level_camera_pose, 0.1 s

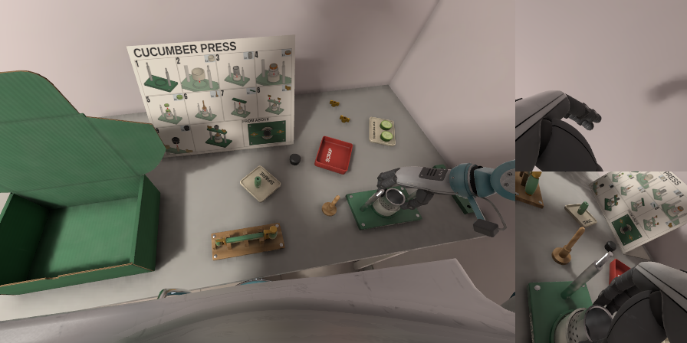R 336 496 228, 0 100 0, -76 0 65, 40, tips 16 18 124, 21 73 125, 4 73 125. L -124 -40 443, 5 90 43, -11 44 -89, 96, tips 15 12 123, 21 -106 124, 4 -106 125. Base. Camera 560, 0 85 52, 100 0 0
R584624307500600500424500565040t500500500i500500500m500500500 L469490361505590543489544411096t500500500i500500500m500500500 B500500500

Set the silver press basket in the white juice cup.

R584619307500600500424500565041i500501500m500502500
